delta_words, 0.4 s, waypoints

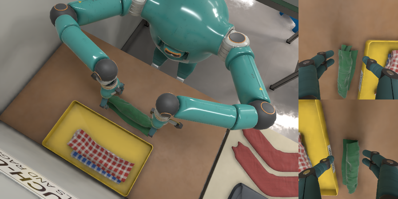R -107 775 262, -3 100 -6, 51 7 86, 70, tips 0 -44 146, 12 43 147, -12 43 147. L 83 774 150, -4 100 -7, -51 -8 -86, 70, tips 0 44 145, 12 -43 147, -12 -43 147. Base. Camera 1669, 6 95 32, 100 -7 0

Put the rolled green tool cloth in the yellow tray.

R right 3 down 1 away 4 tipaway 0 open 1t500500500i500500500m500500500 L right 4 down 2 away 4 tipaway 1 open 1t500500500i500500500m500500500
